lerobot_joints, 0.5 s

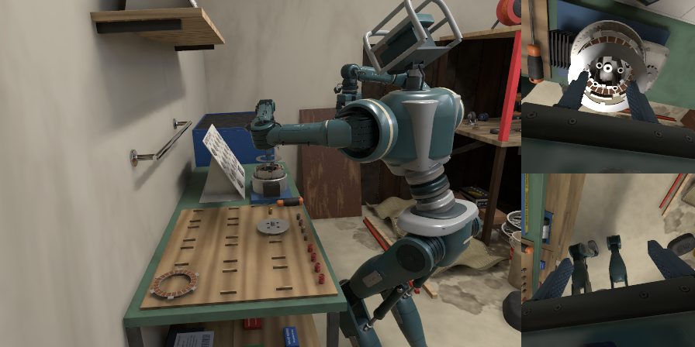R joints 115 43 -91 111 -67 98 -110, 388 -154 287, 0 0 -100, 0 -100 0, 110. L joints 84 27 -73 73 81 -102 99, 557 161 166, -1 0 -100, 82 -57 -1, 56. Torso joints 327. Base. Camera -531 1033 536, 76 -58 -30, -62 -79 -5
{"right_j1.pos": 114.8, "right_j2.pos": 42.9, "right_j3.pos": -90.5, "right_j4.pos": 111.2, "right_j5.pos": -67.0, "right_j6.pos": 98.3, "right_j7.pos": -110.1, "right_grip.pos": 100, "left_j1.pos": 83.9, "left_j2.pos": 27.0, "left_j3.pos": -73.5, "left_j4.pos": 73.1, "left_j5.pos": 80.8, "left_j6.pos": -101.9, "left_j7.pos": 99.4, "left_grip.pos": 51, "t1.pos": 326.7, "forward.pos": 0.0, "left.pos": 0.0, "turn_left.pos": 0.0}

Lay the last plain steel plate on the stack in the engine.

{"right_j1.pos": 114.8, "right_j2.pos": 43.0, "right_j3.pos": -90.5, "right_j4.pos": 111.2, "right_j5.pos": -67.0, "right_j6.pos": 98.3, "right_j7.pos": -110.1, "right_grip.pos": 100, "left_j1.pos": 80.1, "left_j2.pos": 27.4, "left_j3.pos": -74.4, "left_j4.pos": 73.5, "left_j5.pos": 78.5, "left_j6.pos": -98.4, "left_j7.pos": 99.1, "left_grip.pos": 54, "t1.pos": 326.7, "forward.pos": 0.0, "left.pos": -0.1, "turn_left.pos": 0.0}
